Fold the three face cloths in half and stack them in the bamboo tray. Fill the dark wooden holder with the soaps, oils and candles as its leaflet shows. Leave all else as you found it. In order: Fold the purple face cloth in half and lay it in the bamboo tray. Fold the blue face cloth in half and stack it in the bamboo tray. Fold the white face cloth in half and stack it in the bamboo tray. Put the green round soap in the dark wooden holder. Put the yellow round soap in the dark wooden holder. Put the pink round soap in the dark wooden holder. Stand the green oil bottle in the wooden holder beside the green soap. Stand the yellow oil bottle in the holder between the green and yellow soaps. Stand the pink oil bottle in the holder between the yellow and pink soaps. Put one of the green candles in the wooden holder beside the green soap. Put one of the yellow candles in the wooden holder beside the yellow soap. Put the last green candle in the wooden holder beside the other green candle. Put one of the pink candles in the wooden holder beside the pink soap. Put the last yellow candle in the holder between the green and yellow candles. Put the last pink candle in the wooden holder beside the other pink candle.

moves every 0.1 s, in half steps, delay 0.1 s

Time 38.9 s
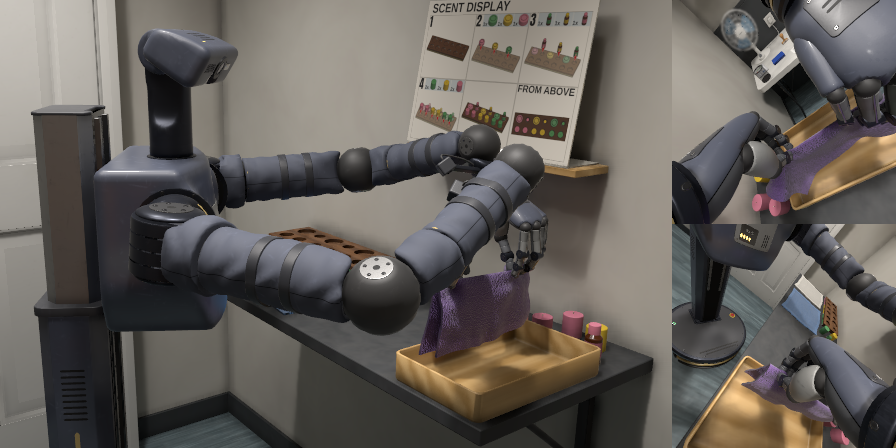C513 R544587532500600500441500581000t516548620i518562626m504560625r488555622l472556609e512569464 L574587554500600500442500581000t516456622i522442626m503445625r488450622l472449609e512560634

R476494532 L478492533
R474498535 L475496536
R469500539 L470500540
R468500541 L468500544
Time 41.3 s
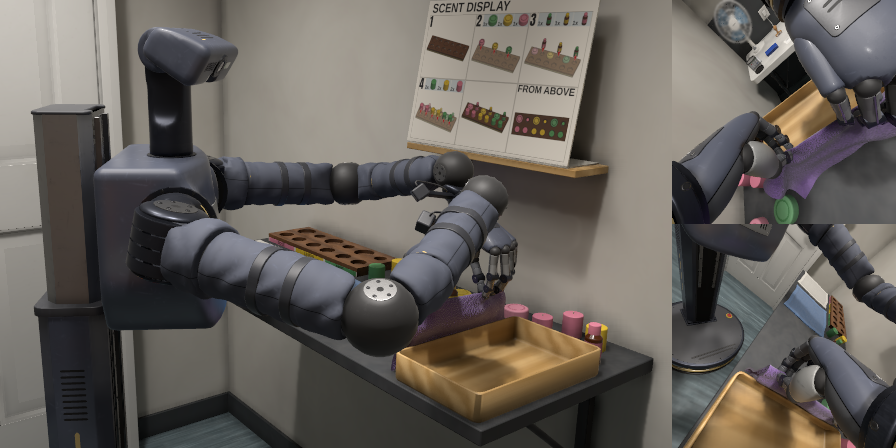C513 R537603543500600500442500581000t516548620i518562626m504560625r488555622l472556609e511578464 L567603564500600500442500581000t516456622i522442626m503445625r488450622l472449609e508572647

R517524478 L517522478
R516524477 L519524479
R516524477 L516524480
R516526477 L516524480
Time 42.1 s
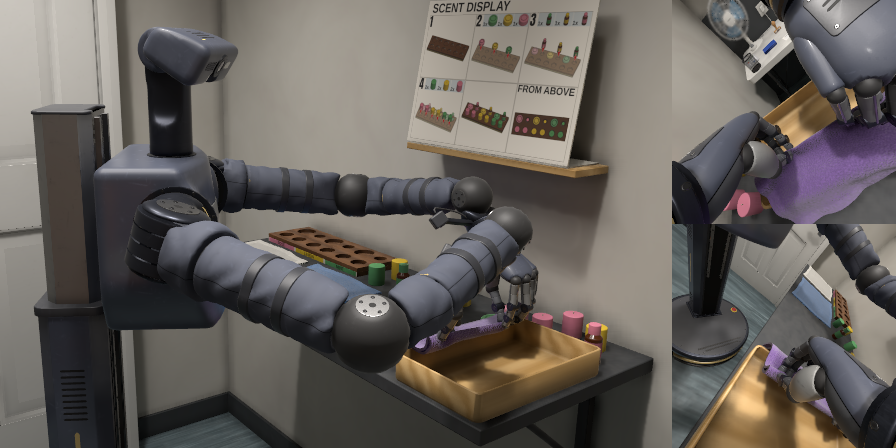C513 R544613532500600500441500581000t516548620i518562626m504560625r488555622l472556609e508582460 L574614554500600500442500581000t516456622i522442626m503445625r488450622l472449609e512575635

R513520480 L514518483
R513520480 L513518485
R512518482 L513516485
R512518482 L513514485
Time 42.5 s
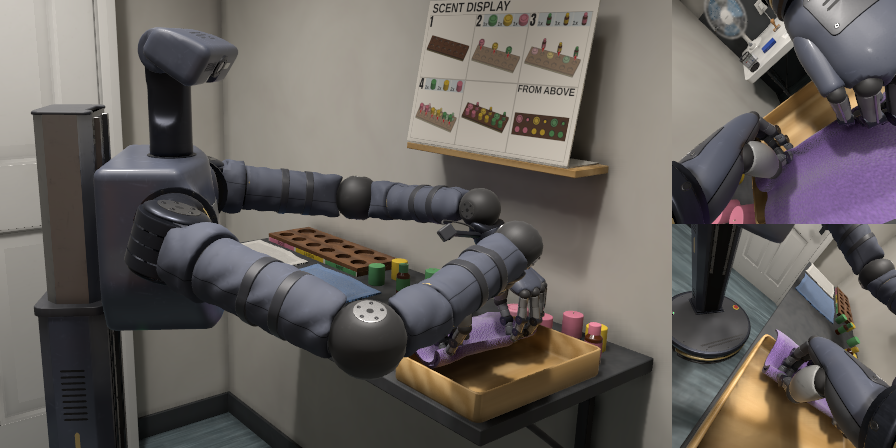C513 R547617528500600500442500581000t516548620i518562626m504560625r488555622l472556609e508584460 L577618550500600500442500581000t516456622i522442626m503445625r488450622l472449609e513576630

R511516481 L512514486
R510516482e497494493 L510512485
R511512483e498496496 L512510486
R512508482e500502500 L513508485
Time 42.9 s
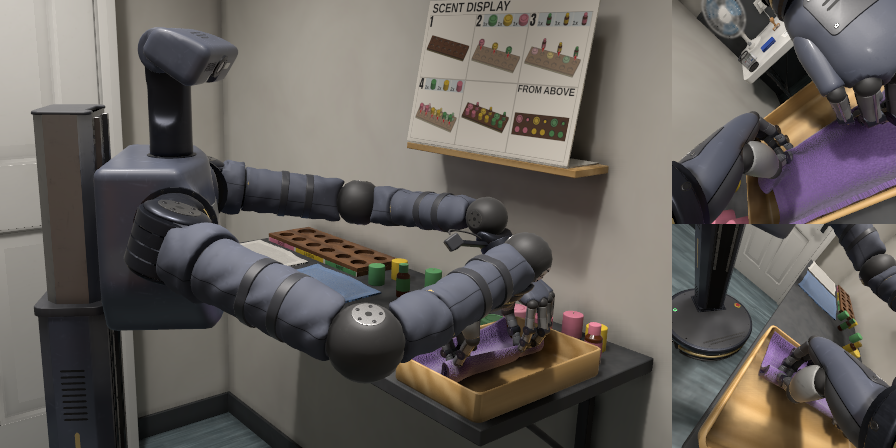C513 R549620525500600500441500581000t516548620i518562626m504560625r488555622l472556609e507584459 L579620547500600500442500581000t516456622i522442626m503445625r488450622l472449609e513577626

R512508482e500502500 L513506485
R512506482e499496497 L512502482
R513504480e499496497 L515500481
R513504477 L515502481
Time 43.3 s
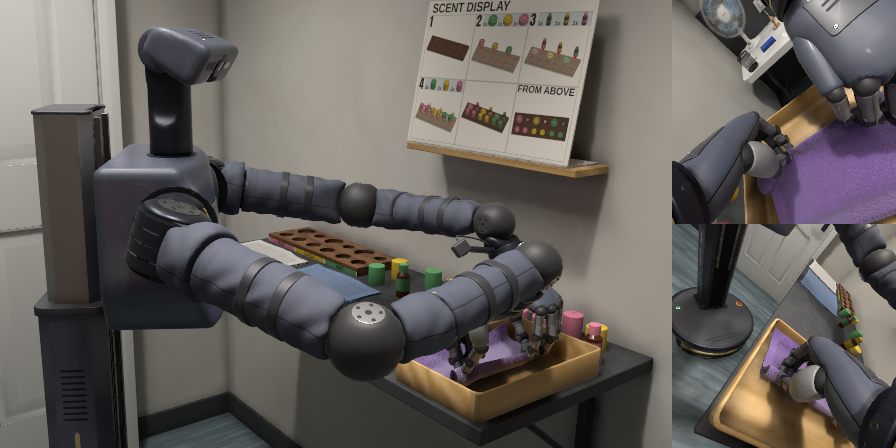C513 R552621521500600500441500581000t516548620i518562626m504560625r488555622l472556609e507583459 L582622543500600500442500581000t516456622i522442626m503445625r488450622l472449609e513577618

R515502478 L515502481500500500500
R513502480 L514502483e502486468
R511502483 L513502485e500484471
R511502483 L511500488e501488474
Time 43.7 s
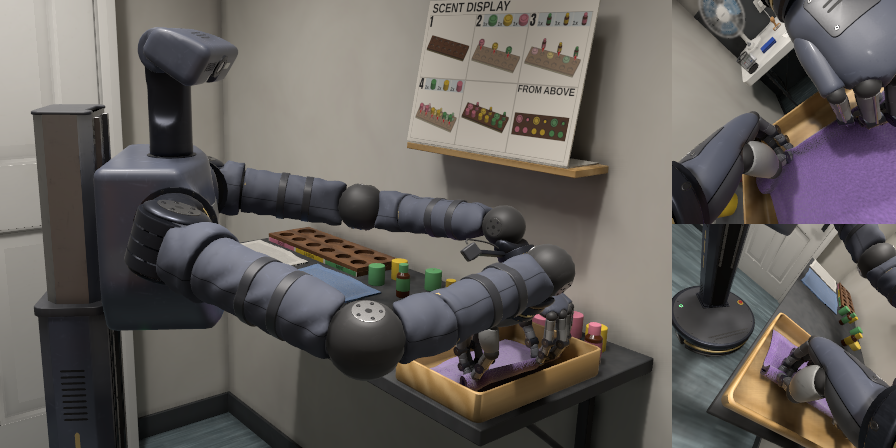C513 R555622517500600500441500581000t516548620i518562626m504560625r488555622l472556609e507583459 L585622539499600500442500581000t516456622i522442626m503445625r488450622l472449609e514576613

R509500487 L510500490
R506502492 L507500493
R503500495 L504500498
hold
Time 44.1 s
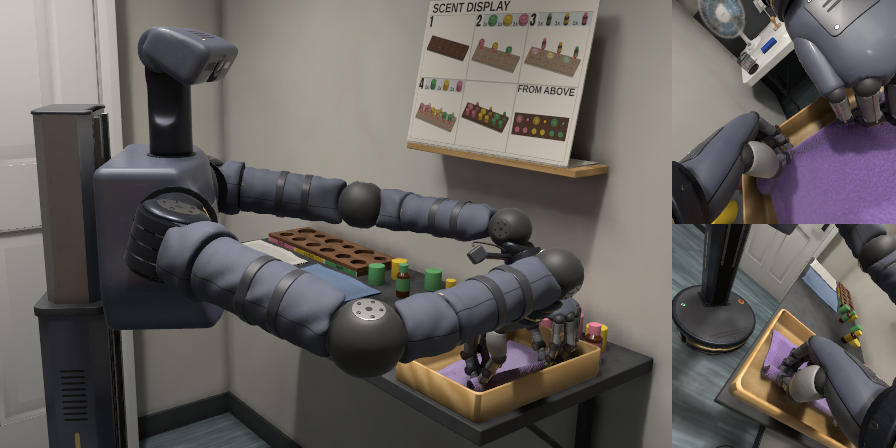C513 R557622515500600500442500581000t516548620i518562626m504560625r488555622l472556609e507583459 L587622536500600500442500581000t516456622i522442626m503445625r488450622l472449609e513574607

hold
L500500500
Rt504528483i502475490 Lt505464477
Rt503521489i502479492m501490496 Lt503472485i497522491m501509496r500499500l500498500
Rt503518491i503481493m501492496 Lt500492497i498509496m501501499r500494500l500494500
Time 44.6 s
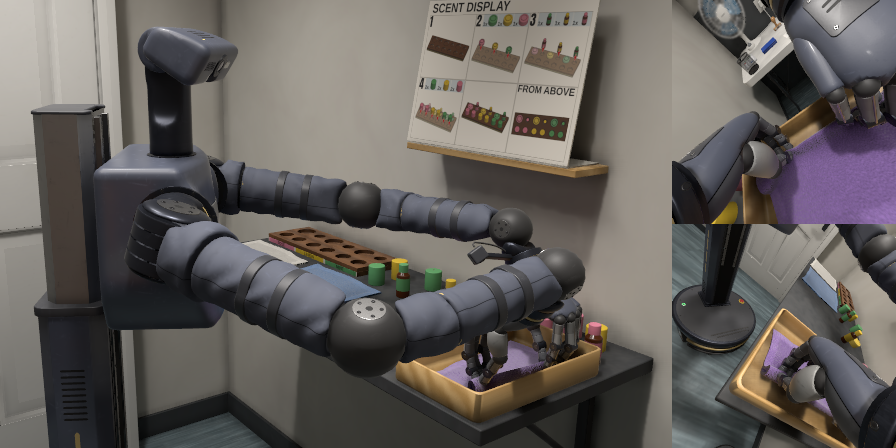C513 R557622515500600500441500581000t516548620i515562625m504559625r488555622l472556609e507583459 L587622536500600500442500581000t516456622i522442626m503445625r488450622l472449609e513574607

Rt502512495i504484495m501494498r500501500l500501500 L502498501t498507502i497500499m501497500r500492500l500491500
Rt498498501i501491498m500497499r500503500l500504500 Lt497509502i496498499m501496500r500492500
R499500497t497489503i501496499m500499500r500504500l501505500 Lt498511502i497499499l500495500
Rt497487503i501497499
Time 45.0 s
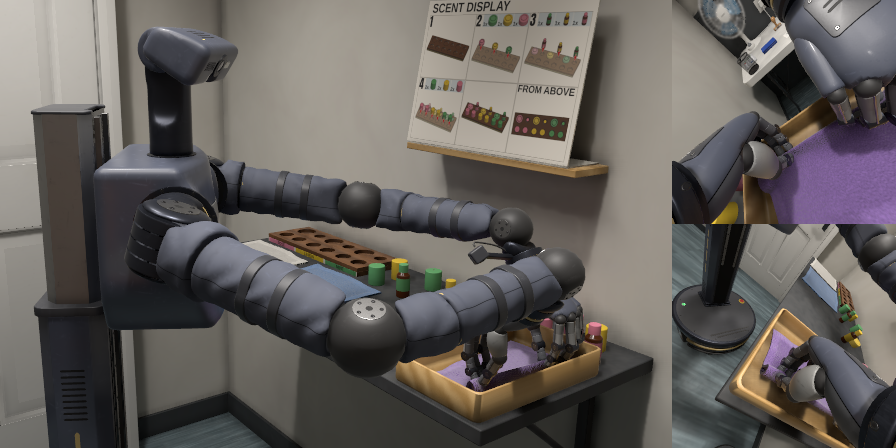C513 R557622515500600500441500581000t518546621i520562626m504560626r487556622l472557609e507583459 L587622536500600500442500581005t516461624i521442625m504442625r488443622l472441609e513574607

Rt497488503i500498499 Lt500502500i500499500
Rt498492501i500502500m500502500r500503500l500503500 Lt500501500i501498500m500498500r500497500l500497500
Rt500497500
R500498500 L499500497
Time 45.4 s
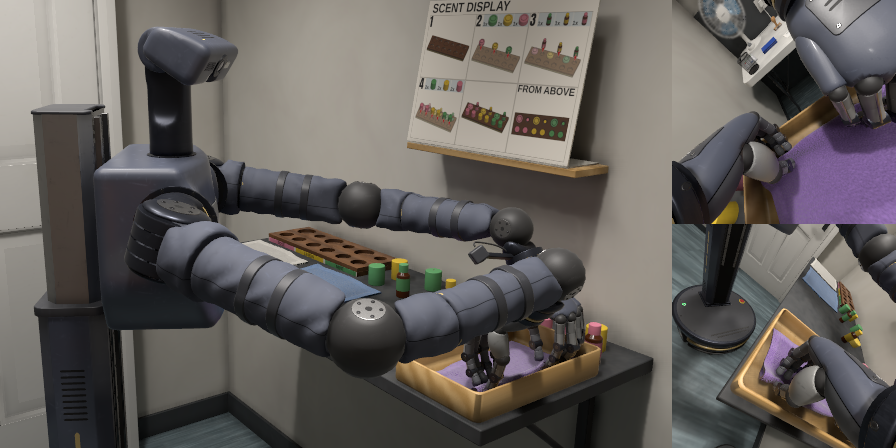C513 R557622514500600500442500581013t515532625i521559625m504560625r487560622l473562609e507583459 L587622536500600500442500581012t515467625i521440625m504440625r488439622l472438609e513574607

Ri500501500m500501500
Rt500498500i500503500m500503500r500503500l500503500 Lt500502500i500497500m500497500r500498500l500498500
Rt500498500 L500498500
Rl500502500 Lm500496501l500498500
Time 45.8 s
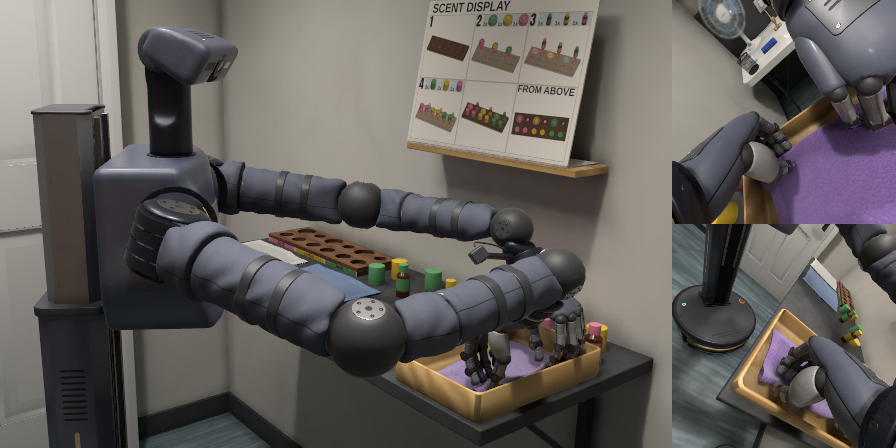C513 R557622514500600500441500581016t515531624i521562625m504562625r487563622l473565609e507583459 L587622536500600500442500581015t515468625i521438625m504439625r488437622l472435609e513574606

R501500498 Lm500496501
Rt500498500i500502500m500502500r500502500l500502500 Lt500503500i500498500m500494501r500497500l500497500
R501498498i500502500 L501500498m500493501
Rt500497500i500503500m500503500r500503500l500503500 L502498497t500504500i500497501m500492501r500497500l500497500
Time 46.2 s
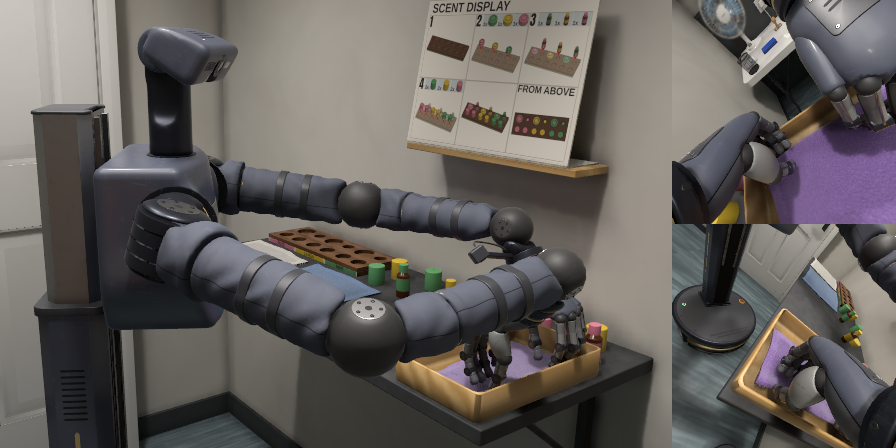C513 R557622514500600500441500581019t515530624i521564625m504564625r487565622l472566609e507582459 L587622536500600500442500581018t515470625i521436625m504437625r488436622l472434609e513574607

R501496498 L501496496
R501494498t500497500i500502500m500503500r500502500l500502500 L501494496t501502500i500498500m499493500r500498500l500498500
R501488498 L502490497
R501486498t500498500i500502500m500502500r500502500l500502500 L502484497t500502500i500498500m499495500r500498500l500498500
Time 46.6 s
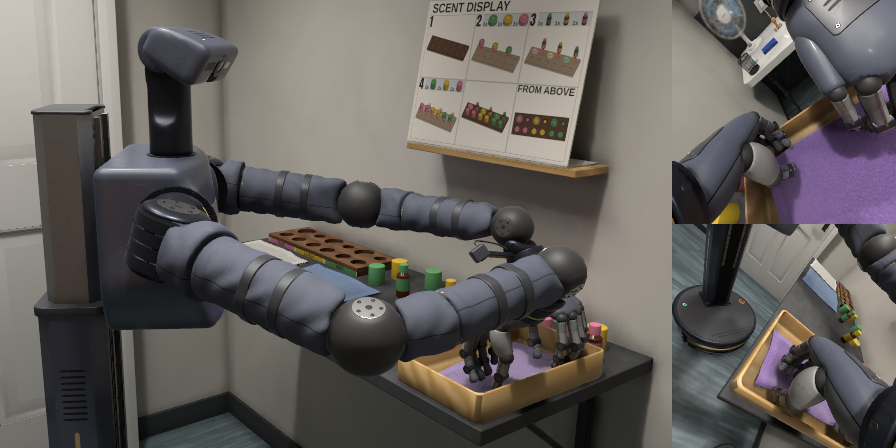C513 R557621514500600500441500581026t515526624i521567625m504567625r487568622l472569609e508582459 L588621536500600500442500581027t515474625i521433626m504431625r488432622l472430609e513573605

R502482497 L502482497
R502480497t500498500i500502500m500502500r500502499l500502500 L501480498t500502500i500498500m500496501r500498500l500498500
R501480498l500502500 L500480500m501501500
R499478502t500496500i500504500m500504500r500504500l500504500 L499478502t500504500i500496500m501500500r500496500l500496500
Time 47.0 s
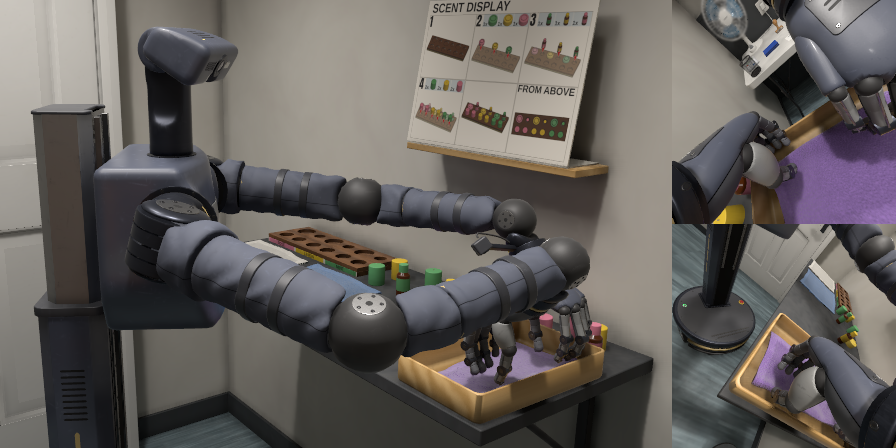C513 R558617513500600500442500581030t515525624i521569625m504569625r487570622l472571609e508580459 L588617535500600500442500581032t515475625i521431626m503426626r488430622l472428609e513571604

R498474503m500503500r500503500 L499476502i500497500m500501500
R497472505t500496500i500504500m500504500r500504500l500504500 L497472505t500504500i500496500m500499500r500496500l500496500e501480513
R494468508t500496500i500503500m500503500r500503500l500503500 L493466510t500504500i500497500m500498500r500497500l500497500e505474521
R492464512t501496500i500504500m500503500r500504500l500504500 L491464513i500497500m500497500r500497500l500497500e505480525
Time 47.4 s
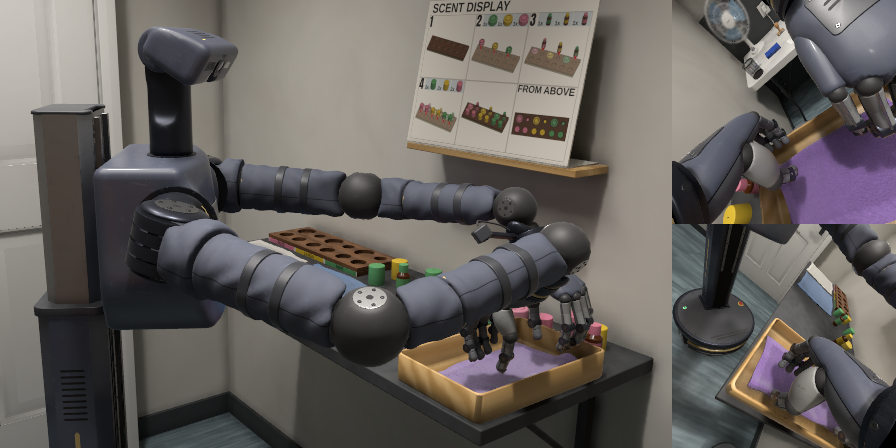C513 R557611514500600500442500581038t514521624i521573625m504574625r487574621l472576609e509578459 L588611536500600500442500581038t515479625i521427626m504427625r488426622l472424609e514567607

R491464513t501496500i500504500m500504500r500504500l500504500 L491464513t500504500i500496500m500496500r500496500l500496500e503486521
R491466513t500496500i500504500r500504500l500504500 L490464510e500478522
R490472510t500496500i500504500m500504500r500504500l500504500 L492472509t500505500i500495500m500495500r500495500l500495500e498480521
R493480507m500503500 L494480508m500497500e502484511
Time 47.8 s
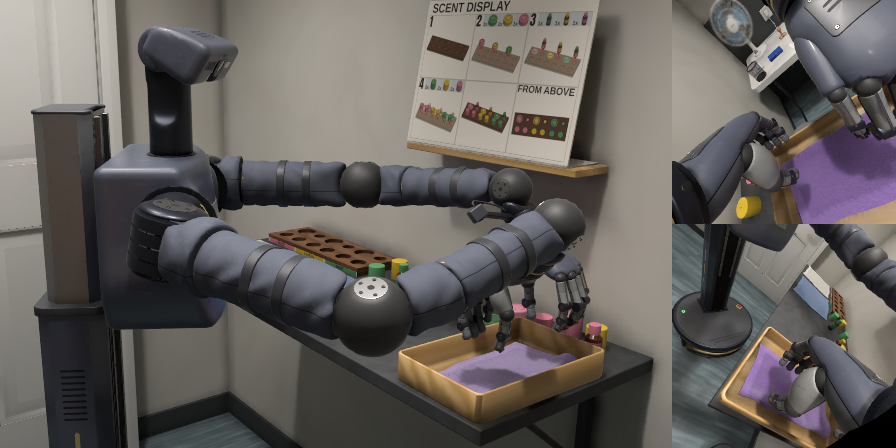C513 R556604517500600500441500581047t515516624i521578625m504578626r487578621l472581609e509576460 L586604538500600500442500581046t515483625i521423626m504423625r488422622l472420609e514563611

R498490503t500498500 Le499492504
L499498502
R500500500
hold
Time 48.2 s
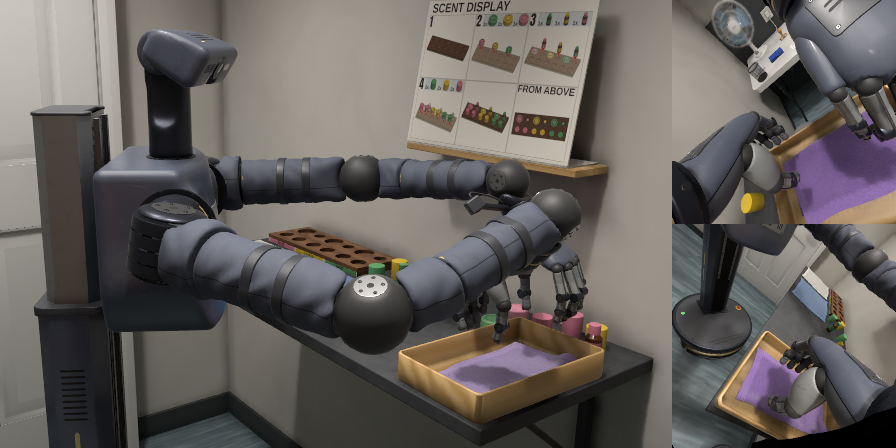C513 R555602517500600500442500581051t515514624i521580625m504580626r487580621l472583609e510575460 L585602539500600500442500581052t515486625i521420626m504420626r488419622l472417609e514562612

hold
hold
R491500513500502500500e496494495 L493502510500502500500e503494521
R482500526500506500500 L485502519500506500500
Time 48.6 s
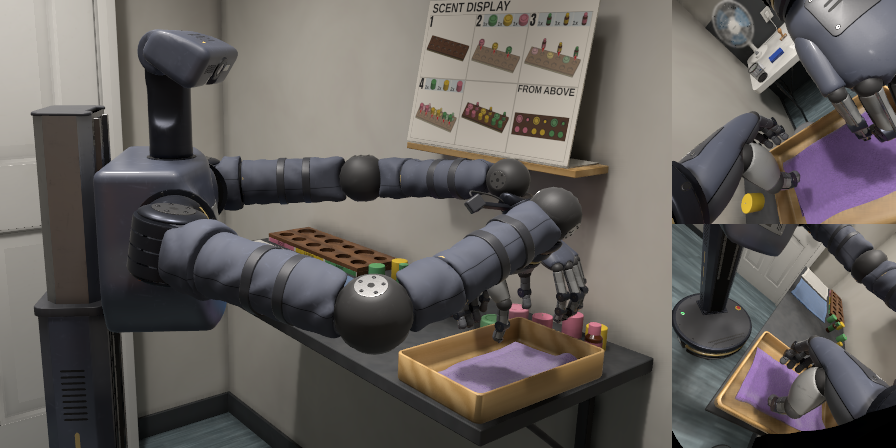C513 R555602517500600500442500581051t515514624i521580625m504580626r487580621l472583609e509575460 L585602539500600500442500581052t515486625i521420626m504420626r488419622l472417609e514561614

R473500537500508500500 L478500529500508500500
R468502544500510500500 L473500533500510500500
R467500548500512500500 L473498537500512500500
R463500555500514500500 L469500539499514502500
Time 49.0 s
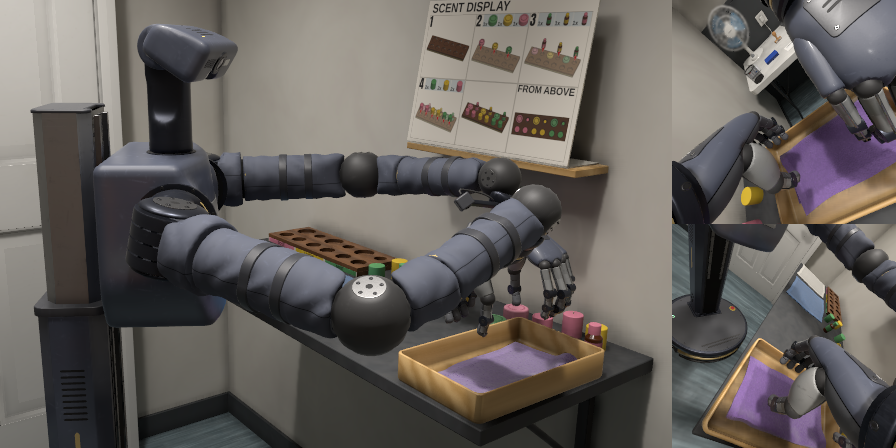C513 R549602526500600500447501585051t515514624i521580625m504580626r487580621l472583609e509576459 L580602545500600500447500585052t515486625i521420626m504420626r488419622l472417609e514562625

R458500561502514501500 L466500542499514502500
R456498565502514501500 L464498546500514500500
R454498568500516500500e506498509 L462498549500516500500
R452500571500516500500 L460500552501516503500
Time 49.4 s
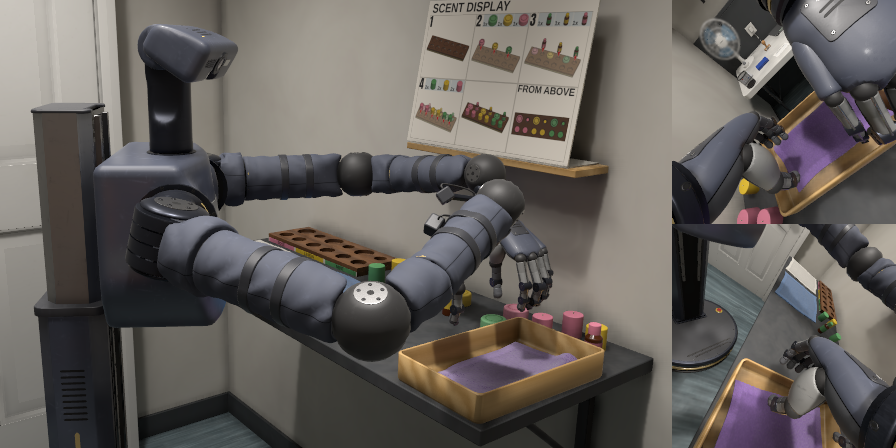C513 R540602540500600500457500590051t515514624i521580625m504580626r487580621l472583609e509577461 L573602555501600500457500590052t515486625i521420626m504420626r488419622l472417609e511564638

R451500573500516500500 L459500554501516503500e481504560
R449500572502518501500 L459500554500518500500e477502559
R448500573503518499500 L459500554500518500500
R448500573501516498500 L459500554499518502500
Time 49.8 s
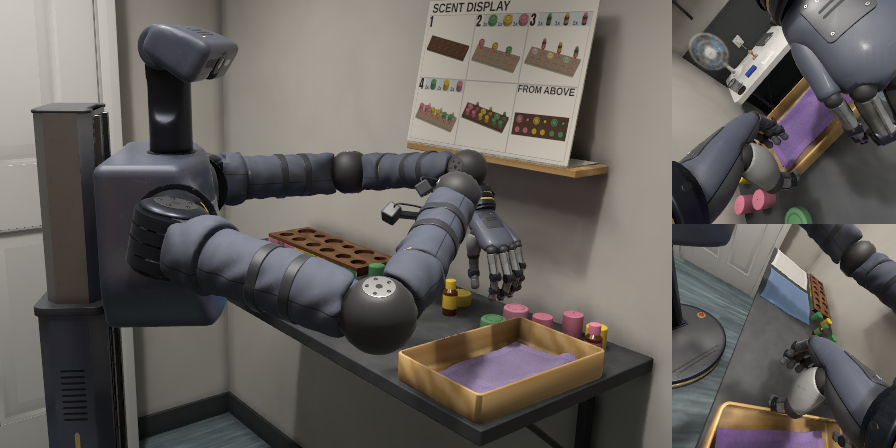C513 R530602556500600499469500595051t515514624i521580625m504580626r487580621l472583609e512577466 L564602567501600500469500595052t515486625i521420626m504420626r488419622l472417609e507566651

R450500574500516500500 L460500552499518502500
R451500573500518500500 L460500552502516501500
R452498571502516501500 L461498551502516501500
R452500567502516501500e518486551 L460500548502516501500
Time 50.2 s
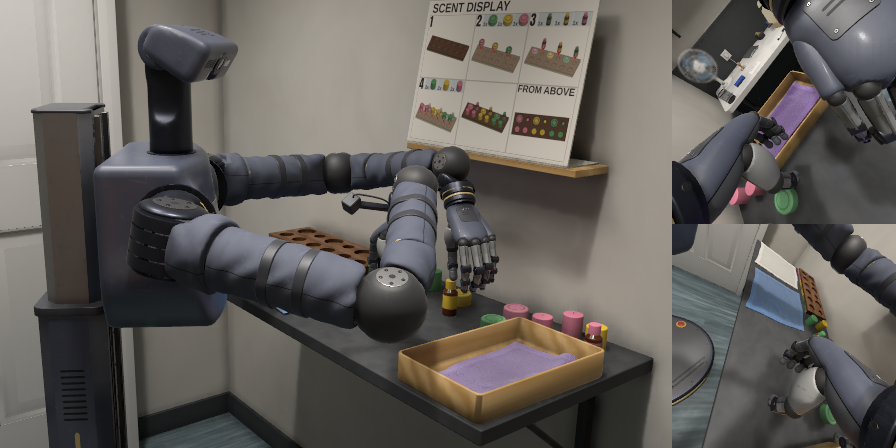C513 R519602572500600499481501598051t515514624i521580625m504580626r487580621l472583609e517576476 L556602579501600500481500598052t515486625i521420626m504420626r488419622l472417609e501568662

R456500565501516498500 L464500546499516502500
R460500560501514498500 L465500544499514502500
R461500554500512500500 L468502541502512501500
R466498550502512501500 L473500537502512501500
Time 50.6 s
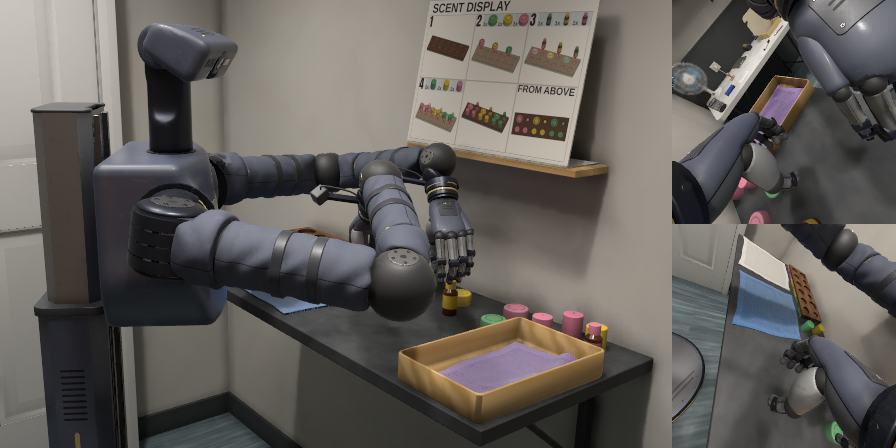C513 R511602585500600499491501600051t515514624i521580625m504580626r487581621l472583609e520574484 L549602588500600500491500600052t515486625i521420626m504420626r488419622l472417609e496569668

R469500542502510501500 L477498530500510500500e480496523
R474500535500508500500 L480500525500508500500
R480500530501506498500 L484500520500506500500
R485500522501506498500 L487500515499506502500
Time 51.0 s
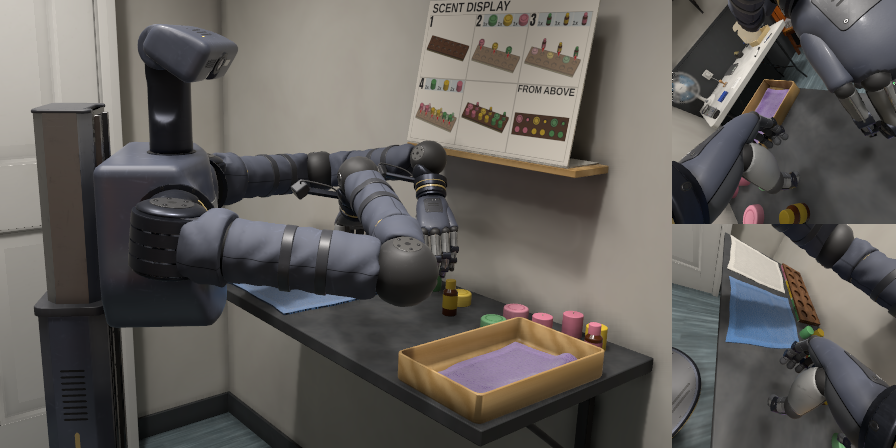C513 R504602595500600500500500600051t515514624i521580625m504580626r487581621l472583609e522572496 L543602596501600500500500600052t515486625i521420626m504420626r488419622l472417609e491569674

R492500512 L493500507
hold
hold
hold
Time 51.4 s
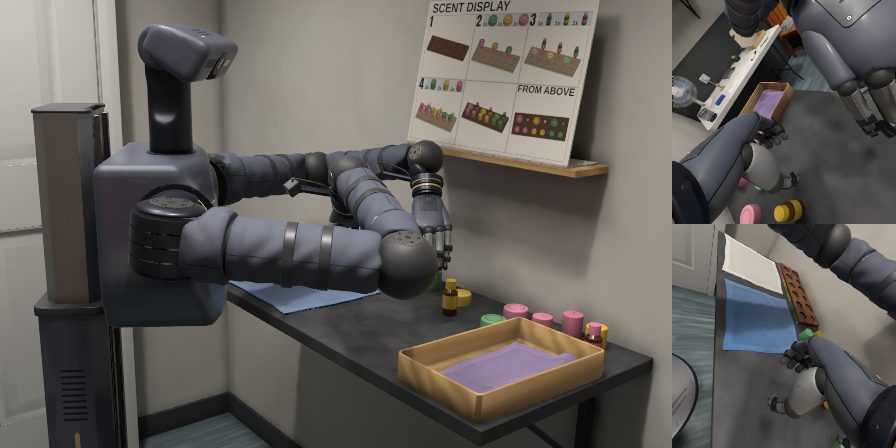C513 R503602598500600500502500600051t515514624i521580625m504580626r487581621l472583609e522572498 L542602597500600499502501600052t515486625i521420626m504420626r488419622l472417609e490570675

B500500501
B500500507
B500500519
L499500502 B500500533
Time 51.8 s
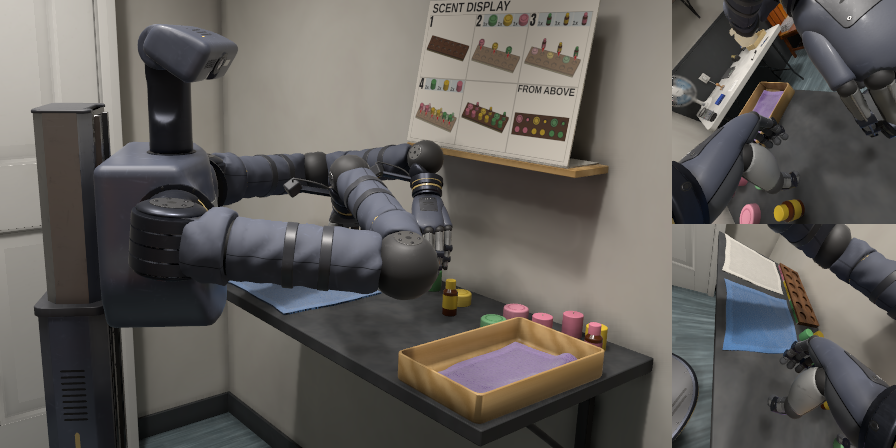C513 R502602599500600500500500600051t515514624i521580625m504580626r487580621l472583609e524572500 L541602599500600500500500600052t515486625i521420626m504420626r488419622l472417609e487570676

L498500506 B500500546
R498500503 B500500556
B500500565
B500500570
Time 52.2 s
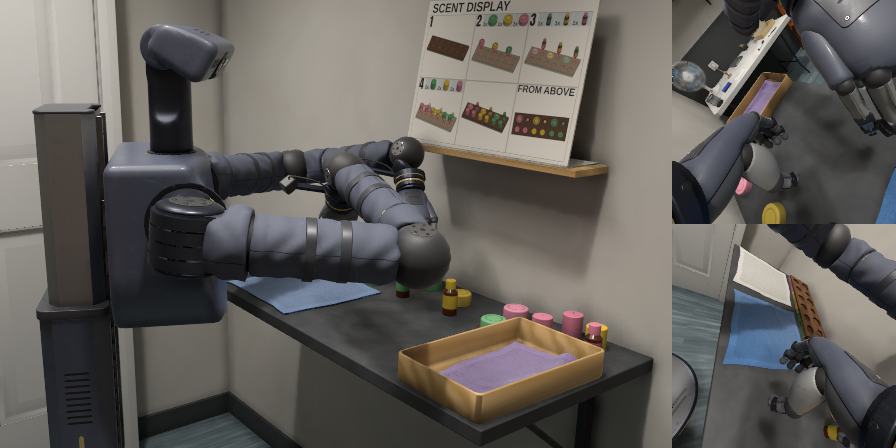C513 R495602611500600500485500599051t515514624i521580625m504580626r487581621l472583609e532572519 L534602617500600500486500599052t515486625i521420626m504420626r488419622l472417609e467570686

B500500573
B500500574
B500500572
B500500567
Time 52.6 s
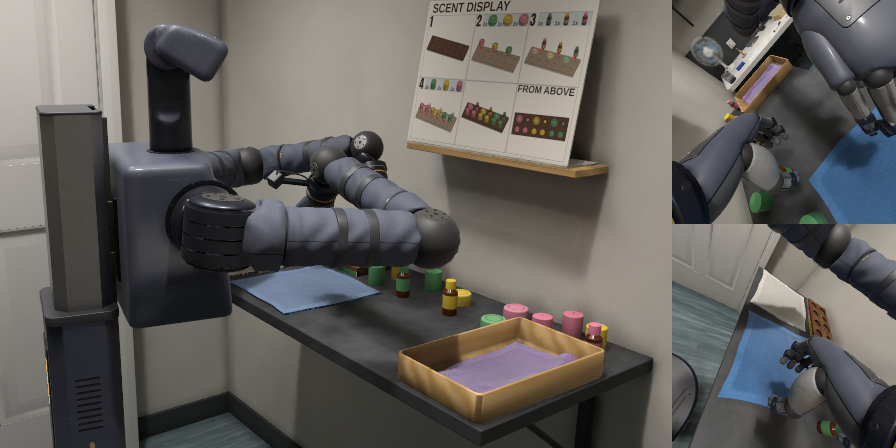C513 R482602626500600500464500593051t515514624i521580625m504580626r487581621l472583609e538572545 L518602641500600499464500593052t515486625i521420626m504420626r488419622l472417609e438570694

B500500560
B500500551
B500500539
B500500526
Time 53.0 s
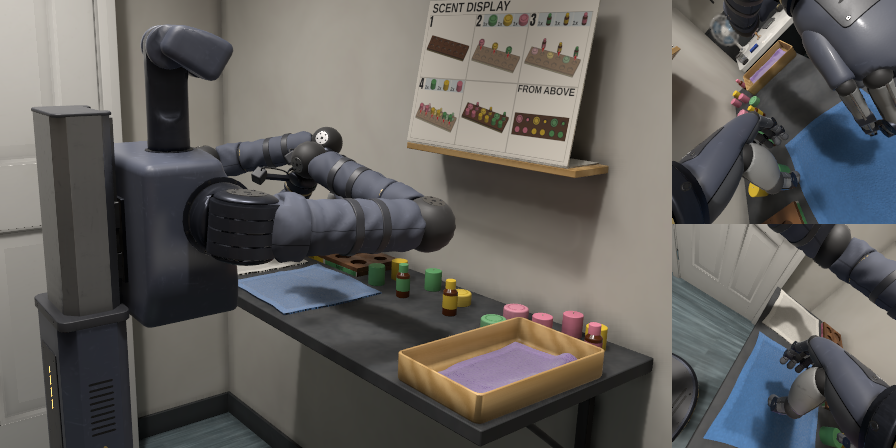C513 R469602636500600500448500586051t515514624i521580625m504580626r487581621l472583609e539572564 L503602657500600499448501586052t515486625i521420626m504420626r488419622l472417609e416570695

B500500513
R502500497 L502498497502500501500
hold
L501500498
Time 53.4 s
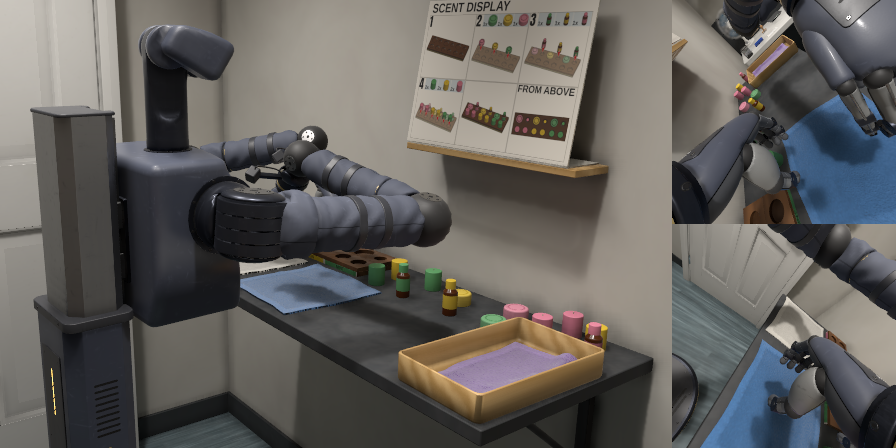C513 R467602638500600500445500584051t515514624i521580625m504580626r487581621l472583609e539572566 L499602660500600500445500584052t515486625i521420626m504420626r488419622l472417609e413569695

hold
L500500500
hold
hold
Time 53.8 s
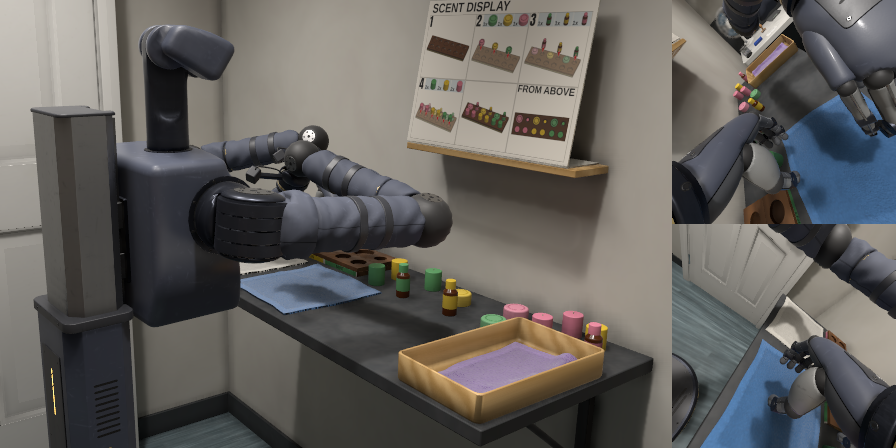C513 R467602638500600500445500584051t515514624i521580625m504580626r487581621l472583609e539572566 L499602659500600500445500584052t515486625i521420626m504420626r488419622l472417609e413569695

hold
hold
R500508500 L500508500
R500516500 L500518500
R500524500 L499524502
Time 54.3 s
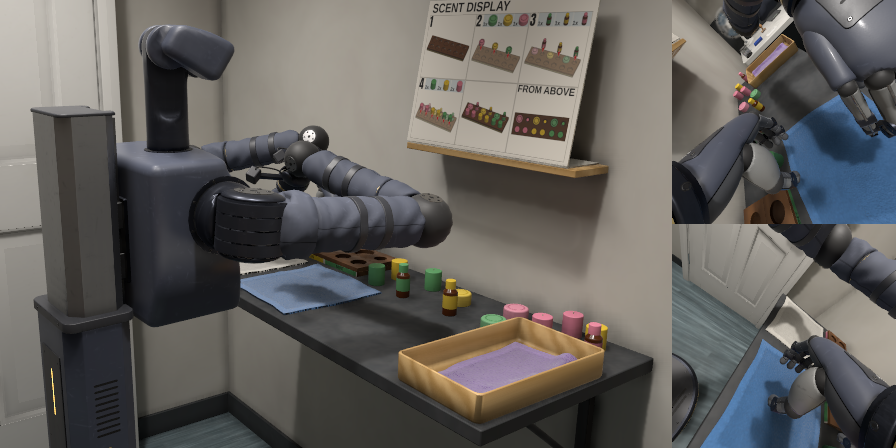C513 R467603638500600500445500584051t515514624i521580625m504580626r487581621l472583609e539573566 L499603659500600500445500584052t515486625i521420626m504420626r488419622l472417609e413570695

R499528502 L497528501
R497534501 L497534501
R497536501 L499536502
R500538500 L499538502
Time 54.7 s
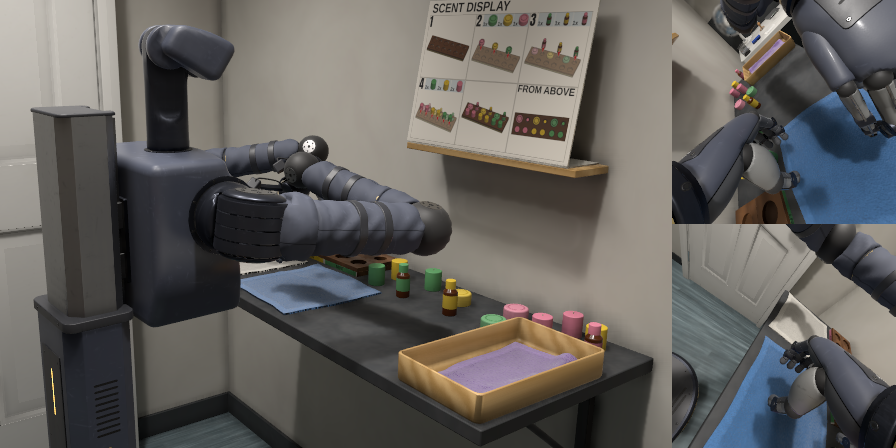C513 R467609638500600500445500584051t515514624i521580625m504580626r487581621l472583609e539576566 L499609660500600500446500584052t515486625i521420626m504420626r488419622l472417609e412573695

R500538500 L497540501
R500538500 L498538499500498500500
R499536502500498500500 L499536502
R499534502 L499534502
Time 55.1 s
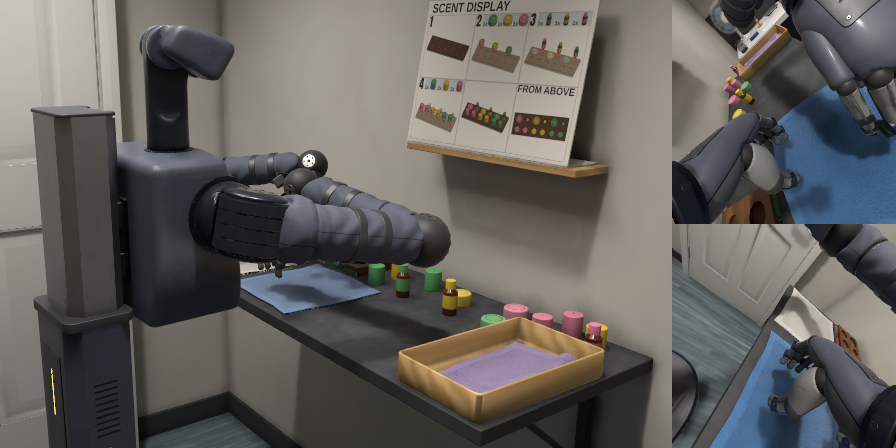C513 R466618638500600500445500584051t515514624i521580625m504580626r487581621l472583609e538582564 L499618660500600500445500583052t515486625i521420626m504420626r488419622l472417609e411578695

R498530499 L500530500e496506499
R500524500 L498526499
R500520500 L500520500
R500516500 L500516500
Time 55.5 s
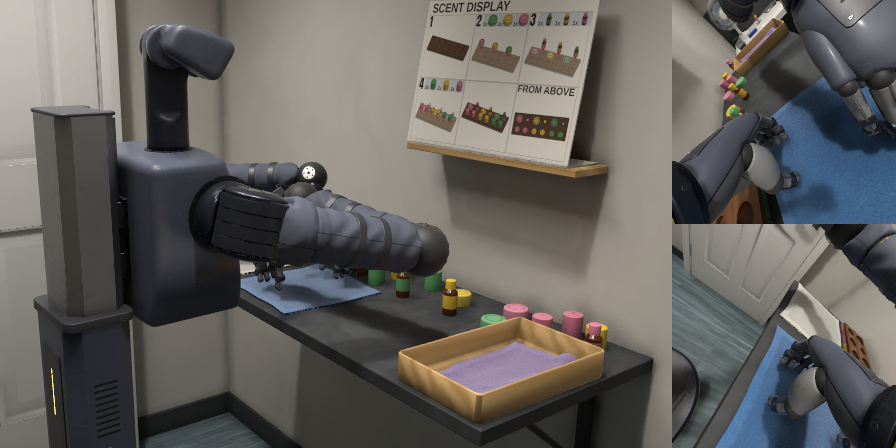C513 R466624638500600500445500583051t515514624i521580625m504580626r487581621l472583609e538586564 L499624660500600500445500583052t515486625i521420626m504420626r488419622l472417609e411579694

R500512500 L500512500
R500510500 L500510500
R500508500 L498510499
R500508500 L498508499
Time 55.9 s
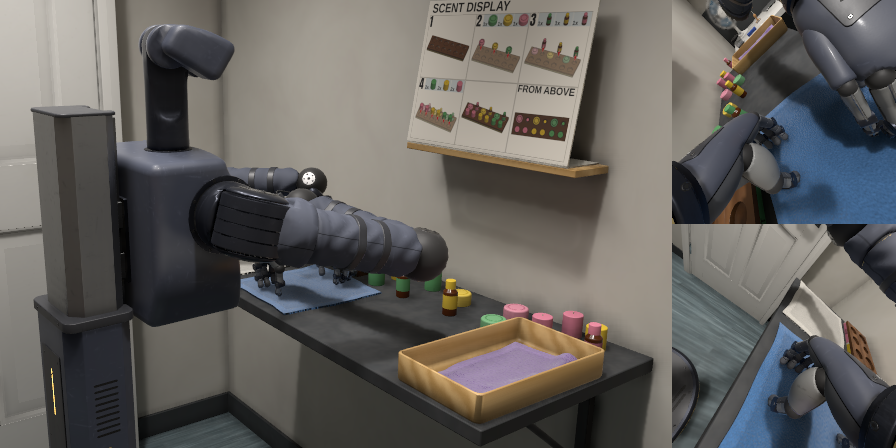C513 R466627638500600500445500583051t515514624i521580625m504580626r487581621l472583609e537587563 L499627660500600500445500583052t515486625i521420626m504420626r488419622l472417609e410580694

R500508500 L500506500
L500506500
R501504498
L500504500m500499500
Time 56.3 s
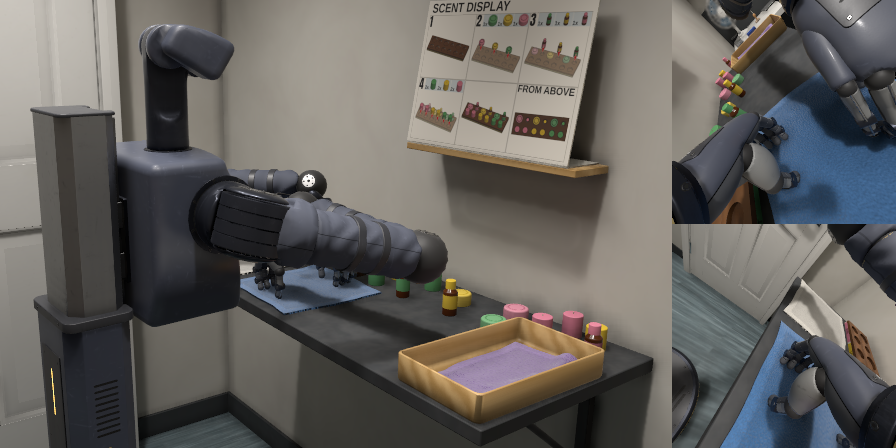C513 R466628638500600500445500583051t515514624i521580625m504580625r487581621l472583609e537588563 L499628660500600500445500583052t515487625i521420626m504420625r488419622l472417609e410581694

R500504500i500501500 Lt501500500
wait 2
Rr500497500l500497500 Lr500503500l500503500
Rt501508500i500496500m500498500r500494500l500494500 Lt501492500i500504500m500502500r500507500l500506500
Rt501515498i500493499m500496499 Lt501485498i500508499m500504499
Rt501520497i500490499m500494499 Lt501479496i499511498m500505499
